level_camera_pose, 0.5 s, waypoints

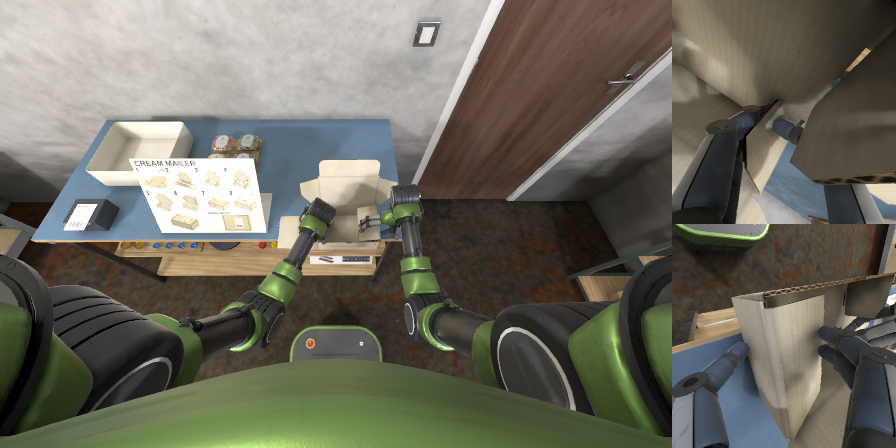R 136 841 422, -57 82 0, -82 -57 0, 76, tips 0 -47 145, 12 45 147, -12 46 147. L -49 875 471, 26 85 45, -87 41 -27, 0, tips 0 -3 137, 12 -16 148, -12 -13 148. Base. Head 0 62. Camera 1696, 0 88 47, 100 0 0
R534710355443582500418443500076t500500500i500500500m500500500 L488719368526585545413541473000t500500500i500500500m500500500 B500500500 E500500

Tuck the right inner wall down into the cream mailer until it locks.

R534710356443582499418443500075t500501500m500501500 L488722367526586543413540473000t500492497i500526488m500525488
